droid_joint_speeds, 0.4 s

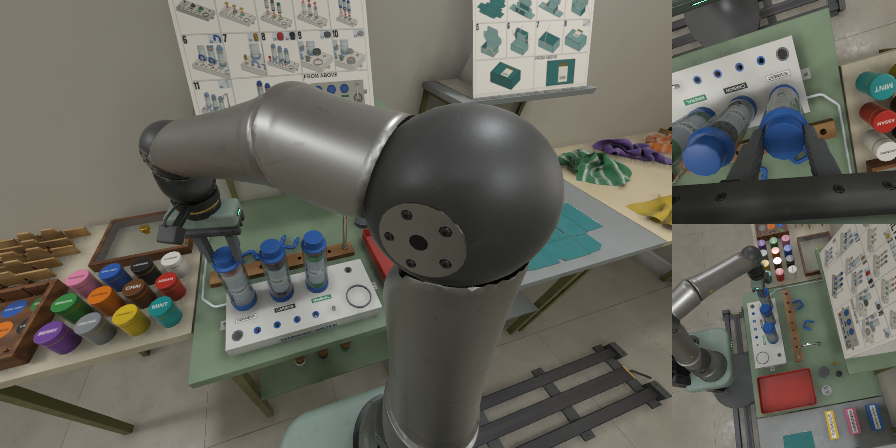R joints -11 6 27 103 -3 72 -131, 384 250 213, 0 0 -100, 18 98 0, 41. Torso joints 447. Base. Camera 12 127 603, 70 -20 -69, -28 -96 0

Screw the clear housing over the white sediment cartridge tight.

[-0.08, -0.01, -0.10, 0.00, 0.02, 0.00, 1.46, 0.66, 0.000, 0.000, 0.000, 0.000]
